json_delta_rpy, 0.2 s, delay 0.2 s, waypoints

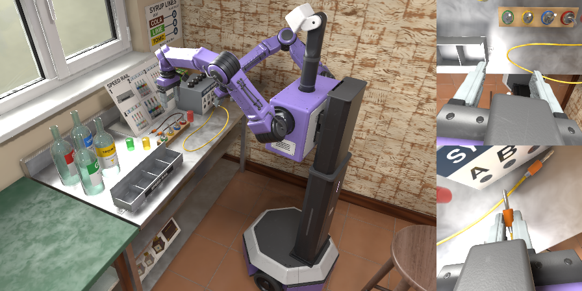R 568 -76 862, 41 -7 -91, -17 -99 0, 14. L 560 280 1032, 0 0 -100, 0 -100 0, 69. Base. Camera -415 1193 1737, 50 -64 -59, -79 -61 -1

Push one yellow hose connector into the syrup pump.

{"right": {"position": {"x": 10.6, "y": 15.7, "z": -24.0}, "rotation": {"roll": 0.5, "pitch": 1.3, "yaw": 18.7}, "grip": 0.00}, "left": {"position": {"x": -0.1, "y": -0.9, "z": -0.3}, "rotation": {"roll": 0.2, "pitch": -0.2, "yaw": -0.1}, "grip": 0.74}}
